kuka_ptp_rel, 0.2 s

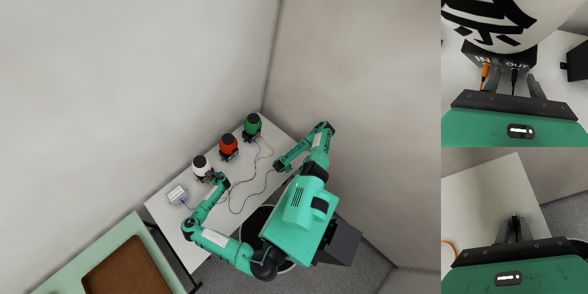R joints 20 74 -80 130 35 -104 0, 195 -466 776, -24 -62 -75, -93 36 0, 24. L joints 73 14 -111 94 23 -63 -85, 620 -42 809, 66 -15 -74, -22 -98 0, 58. Torso joints 678. Base. Camera 210 264 2202, 32 -34 -88, -81 -59 -7

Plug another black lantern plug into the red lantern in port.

R: PTP_REL {A1 -0.05, A2 -0.09, A3 -0.03, A4 0.04, A5 -0.04, A6 -0.10, A7 0.11}
R: GRIP(0.4)
